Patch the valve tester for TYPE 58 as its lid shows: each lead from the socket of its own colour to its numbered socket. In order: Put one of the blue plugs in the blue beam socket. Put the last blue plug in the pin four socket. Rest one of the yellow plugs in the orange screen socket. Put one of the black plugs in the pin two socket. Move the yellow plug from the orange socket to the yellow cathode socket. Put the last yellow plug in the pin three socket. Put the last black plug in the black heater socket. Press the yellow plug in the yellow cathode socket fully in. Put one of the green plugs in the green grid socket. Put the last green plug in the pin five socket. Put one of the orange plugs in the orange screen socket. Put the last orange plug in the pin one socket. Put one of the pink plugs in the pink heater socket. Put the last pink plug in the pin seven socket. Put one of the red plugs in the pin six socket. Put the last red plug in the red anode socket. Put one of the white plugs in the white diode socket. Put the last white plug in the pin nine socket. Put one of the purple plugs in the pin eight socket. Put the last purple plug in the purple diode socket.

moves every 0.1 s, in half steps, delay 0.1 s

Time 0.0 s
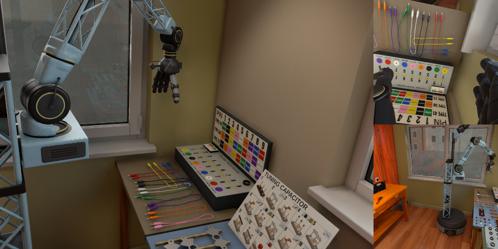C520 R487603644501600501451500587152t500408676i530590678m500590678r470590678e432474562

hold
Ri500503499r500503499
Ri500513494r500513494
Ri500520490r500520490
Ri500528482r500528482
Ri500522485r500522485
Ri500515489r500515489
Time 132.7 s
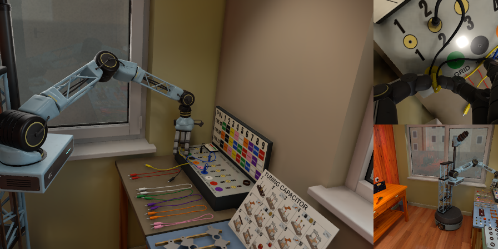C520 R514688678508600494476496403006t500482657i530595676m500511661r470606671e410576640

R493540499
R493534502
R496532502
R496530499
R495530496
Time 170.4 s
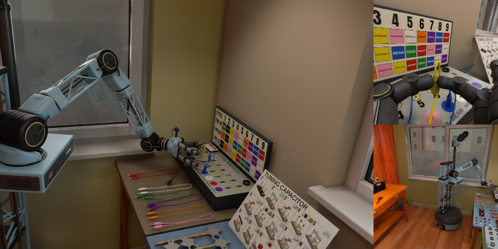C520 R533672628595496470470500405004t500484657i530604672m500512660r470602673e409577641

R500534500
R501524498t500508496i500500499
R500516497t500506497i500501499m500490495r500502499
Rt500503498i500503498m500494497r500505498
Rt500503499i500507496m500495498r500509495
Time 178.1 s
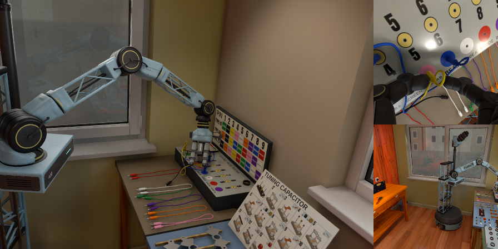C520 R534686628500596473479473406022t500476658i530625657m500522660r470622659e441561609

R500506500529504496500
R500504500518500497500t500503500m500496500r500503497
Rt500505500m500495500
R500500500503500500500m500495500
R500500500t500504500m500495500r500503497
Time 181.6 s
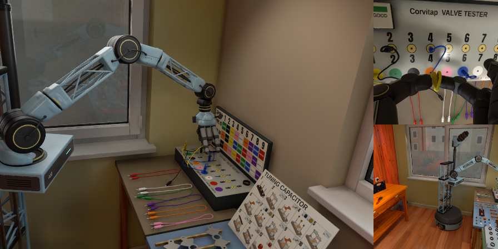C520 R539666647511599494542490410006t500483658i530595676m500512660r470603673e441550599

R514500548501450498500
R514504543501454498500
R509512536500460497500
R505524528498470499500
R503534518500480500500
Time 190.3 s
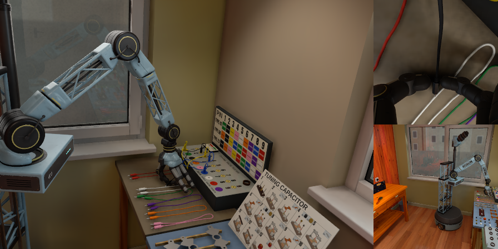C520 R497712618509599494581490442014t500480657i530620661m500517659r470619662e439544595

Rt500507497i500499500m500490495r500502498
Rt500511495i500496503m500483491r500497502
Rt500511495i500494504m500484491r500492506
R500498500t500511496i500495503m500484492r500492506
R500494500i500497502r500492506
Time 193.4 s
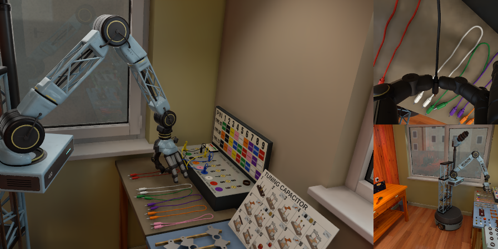C520 R490694614506600496579493440006t500484656i530608670m500514658r470595676e430529586

R490500487
hold
hold
hold
R495500496
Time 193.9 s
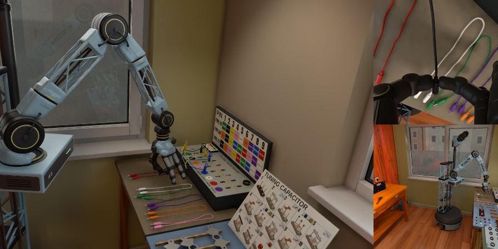C520 R488694611506600496579493440006t500484656i530608670m500514658r470595676e429528584

R492500491
R487500484
R484500476
R480498473
R482498475
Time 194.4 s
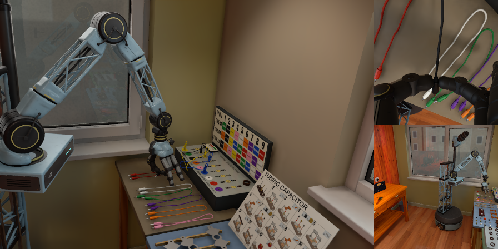C520 R484694607506600496579493440006t500484656i530608670m500514658r470595676e428526583

R485500480
R490500487
R495500493
hold
hold
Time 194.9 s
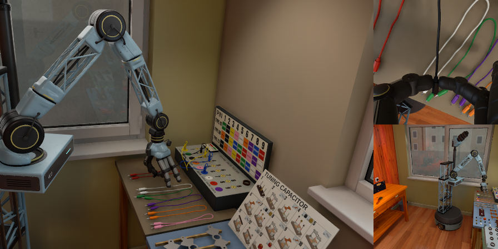C520 R482694604506600496579493440006t500484656i530608670m500514658r470595676e427525581

hold
R502494504504504498500
R504486508508510494500
R508476515516520487500
R509468523524528481500
R513458529532536477500
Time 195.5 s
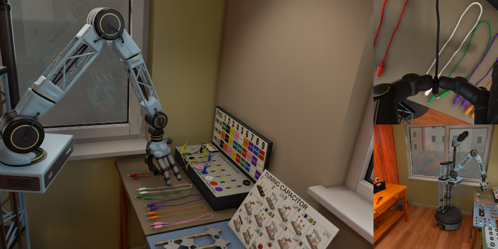C520 R483691606510599501574493433006t500484656i530608670m500514658r470595676e425522579

R514452533539542475500
R516450534542542478500
R516454534542540480500e502478429
R516452534544540482500e507484435
R515448538544540482500e505488447
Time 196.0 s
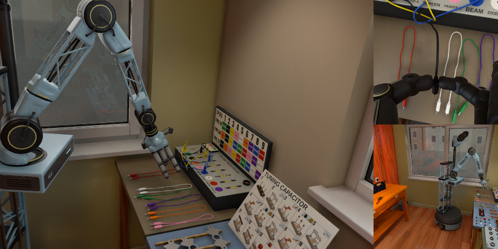C520 R487679614534591525545507411006t500484656i530608670m500514658r470595676e421514566

R519448539540544484500e494492479
R524454540530546486500
R528464541519542487500
R527476536509538486500e478506557
R528486531503534487500e488512555
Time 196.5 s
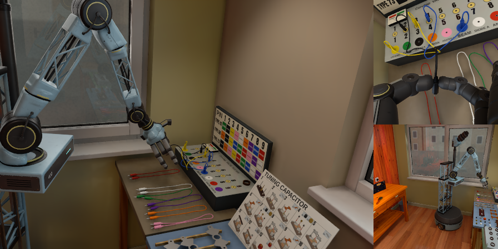C520 R494666626560574531509532406006t500484656i530608670m500514658r470595676e416512568

R532492534499532486500e497520560
R539494540494532482500e509530567
R547500544488532480500e514542580
R556502552479528472500
R562502560471524466500
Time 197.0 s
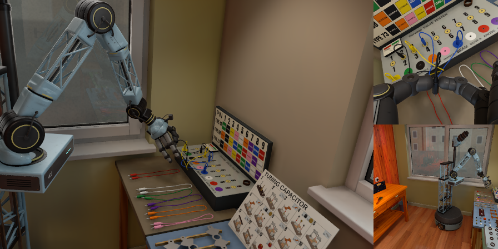C520 R505664635576565508485528405006t500484656i530608670m500514658r470595676e417521587

R563504562467522462500
R562504560465520463500
R556508554467516468500
R550514547470512470500
R539526535479508475500
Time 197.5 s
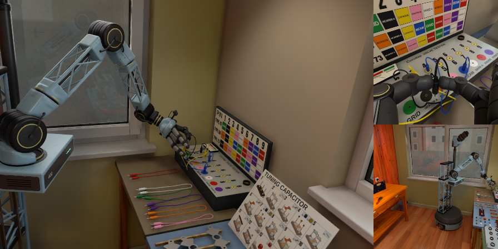C520 R520664647589541480474508404006t500484656i530608670m500514658r470595676e421540609

R526534525486506483500
R514542511492502491500
R505546504497500495500
R500544500
R500538500
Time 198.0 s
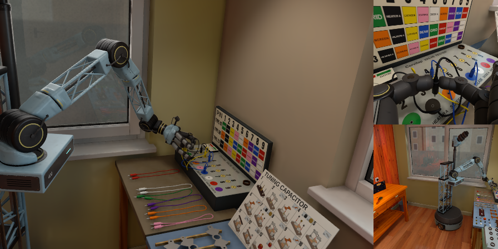C520 R525673653592527471469500405006t500484656i530608670m500514658r470595676e424558623

R501528498
R501518498
R500508500
hold
hold
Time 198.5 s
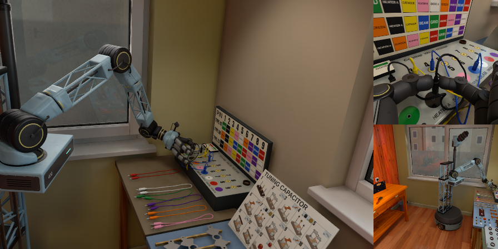C520 R526680653592526471470501405006t500484656i530608670m500514658r470595676e426564625

hold
R500508500497500503500
R500514503496500505500
R500516503
R502512501
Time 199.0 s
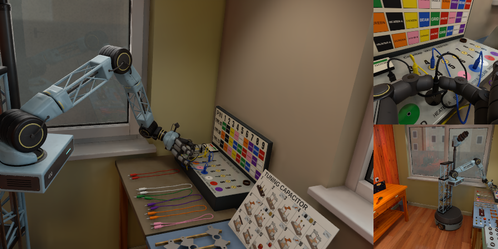C520 R526682653591527470470498405006t500484656i530608670m500514658r470595676e426565625

R505510497
R508510496
R504508498
R498506499
hold
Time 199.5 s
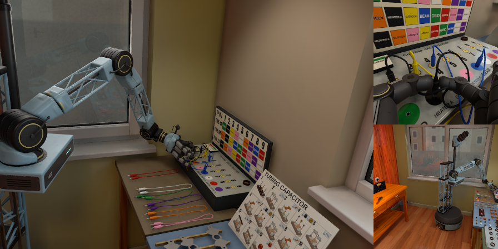C520 R527684653592528470470499405006t500484656i530608670m500514658r470595676e427567626

R498502499
hold
hold
R497500500
R496502499
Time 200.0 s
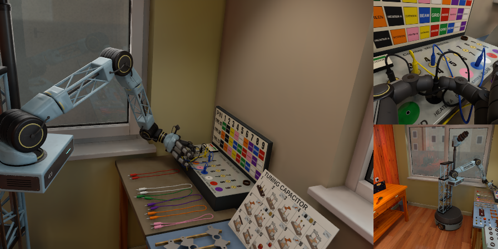C520 R526685653591528471470499405006t500484656i530608670m500514658r470595676e427567626

R497504500
R498508499
R501508498
R504508498
R505506497
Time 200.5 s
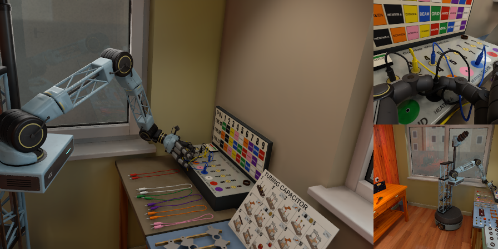C520 R526686653592527471470499405006t500484656i530608670m500514658r470595676e427568626

R505506497
R501504498
R497504500
hold
hold
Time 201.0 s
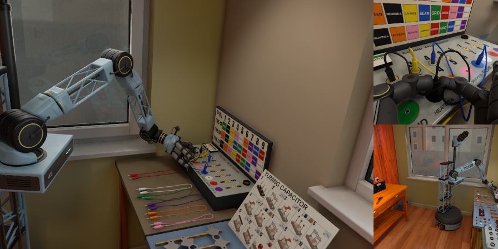C520 R526686653591528471470499405006t500484656i530608670m500514658r470595676e428568626

hold
Rt500510495i500501499m500483491r500502499
Rt500503498i500507495m500493496r500514493
R500502500499494502500t500495501i500512491m500504500r500522487
R500502500499488504500t500492502i500510492m500508501r500520488
R500500497501480508500t500492502i500507494m500508502r500516489
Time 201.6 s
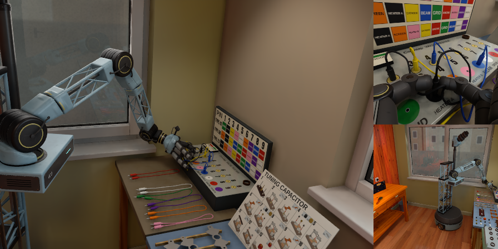C520 R526687653592529474474498404012t500481657i530618663m500517659r470614666e427567625

R503496497503472513500t500493501i500507494r500511491e498456475
R500496497502466517500t500496501m500502501
R498498499500462518500t500499500
R498498499499460517500t500501500i500501499r500504496
R500498497497458519500
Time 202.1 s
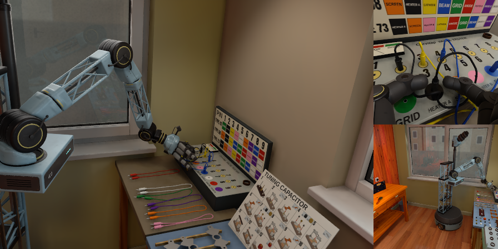C520 R526687654592540499500497400023t500475658i530625657m500522660r470621660e428557619

R500498500498458522500r500505495
R501498498495458525500r500503497
R501498498493458528500i500502498r500503497
R501496498489458529500
R501496498480464530500r500506495
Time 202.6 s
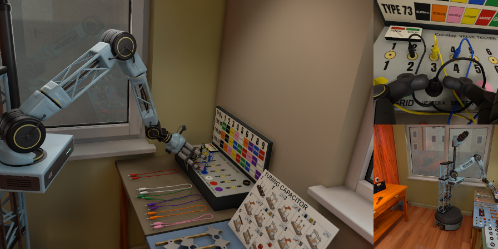C520 R526687654577558527537495407022t500476658i530623659m500522660r470622660e434545602

R504496498474470528500i500503497r500506494
R502498501476482522500r500503497
R501498498480494515500
R499500502481500510500r500499501
R500498503481500507500r500499501
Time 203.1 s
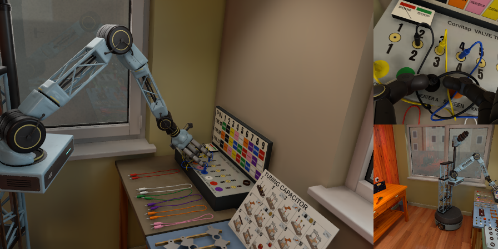C520 R526687654558578525554486417022t500476658i530622659m500522660r470626656e427539603

R502498501482502506500
R501498498482504506500
R500496503483506504500
R500496503485508503500
R502496501485510503500
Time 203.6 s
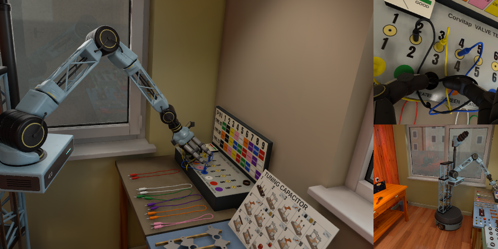C520 R526687654554583511553477418022t500476658i530622659m500522660r470625656e410547624

R502496501483510504500
R500498500482510503500e445558563
R500498500481518505500
R500500500477530509500e459590565
R500500503476540514500
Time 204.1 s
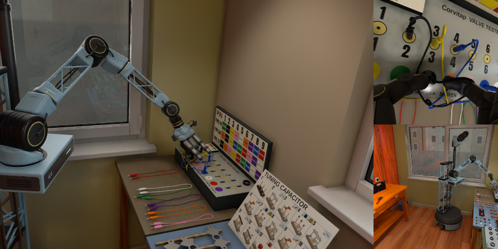C520 R526686653550586493544468416022t500476658i530622659m500522660r470625656e398559637

R503500500480546517500
R501500498488550521500
R501500498494554523500
R501502498498558524500
R501504498502558523500
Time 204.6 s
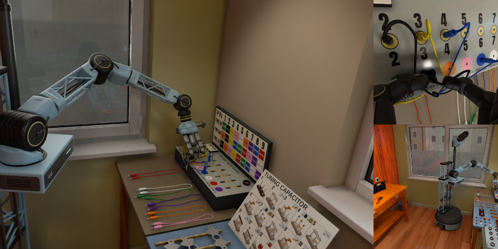C520 R525686653524591466512462408022t500476658i530622659m500522660r470625657e402581645

R503504497507554519500
R503504497518546515500
R503504497528532510500
R503502497534518503500
R501502498534508497500e498442480
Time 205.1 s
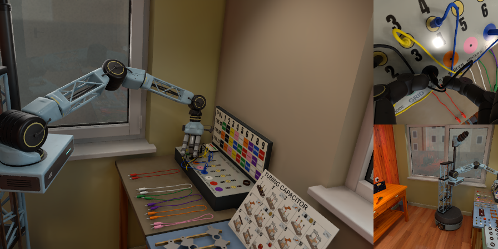C520 R524687653499597477478477405022t500476658i530622659m500522660r470625657e420582637

R498500499528504495500
R498502499518500497500t500503500i500502498m500496500
Rt500505500m500495500
Rm500495500
Rt500504500i500503497m500495500
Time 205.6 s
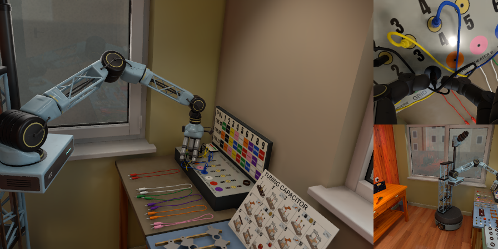C520 R524687653502600491477491403015t500480658i530621660m500518660r470625657e419575635

Rt500498500m500495500
Rm500495500
Rm500494500
Rt500503498i500503497m500496497r500499501
Rt500510496i500500499m500489493r500493506
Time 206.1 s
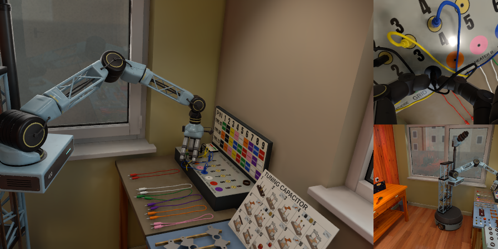C520 R524687653502600491477491403010t500478658i530621660m500512660r470625657e419575635

Rt500515493i500496503m500482488
R500498500t500515493i500494505m500481488r500493506
Ri500494504r500492506
Ri500496503r500492506
Ri500496502r500492506
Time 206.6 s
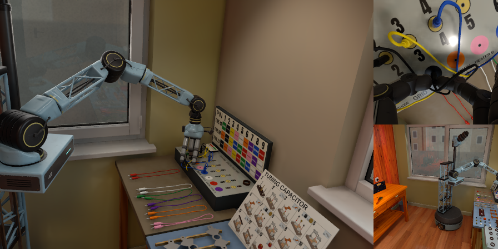C520 R524688653501600491477491403006t500482658i530612668m500511659r470615665e419575635

Ri500494503m500480488r500492505
R498500499501500496500i500496503r500492505
R496502499500500490500i500493504r500493504
R496506499499500489500t500513493r500493504
R498514496i500501499r500494503
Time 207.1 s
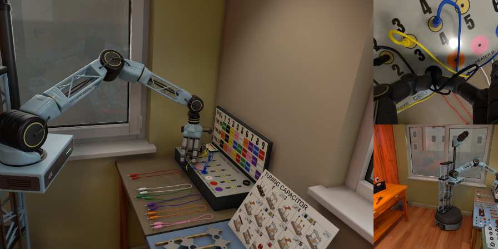C520 R524688653507599491477493403006t500482657i530601675m500511659r470603673e416573636

R498522496500500497500
R497530497i500510494r500496502
R496526499r500496502
R499526502
hold
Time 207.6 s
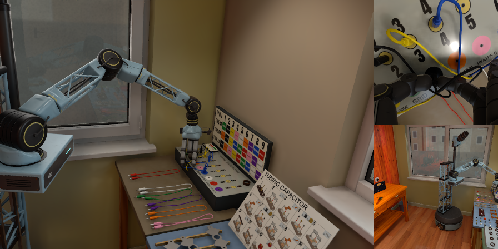C520 R524689653509599492476494403006t500482656i530605672m500512658r470597676e415574637

R498524496
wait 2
R498512496t500511496i500505497m500482492r500502499
R498502496t500506499i500505496m500491497r500513493
R495492496t500498501i500512491m500504501r500521487
R494484498t500491503m500512502r500519488
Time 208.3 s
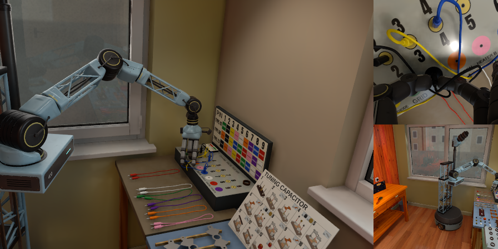C520 R524689653508599492477494403007t500482657i530609670m500512659r470603673e415573636

R487472500t500487501i500512491m500518501r500516489
R478460505t500487501i500510492m500514501r500511491e472478505
R464458509t500493499m500507500
R451460512t500498500m500501500
R450450510t500501500
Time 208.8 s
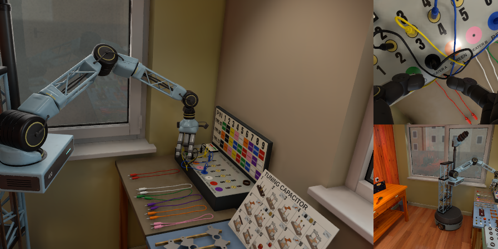C520 R517680655508599491477493403036t500469658i530624658m500528660r470624658e407566637

R454440511t500501500r500501499
R464448509
R475462505
R487480503
hold
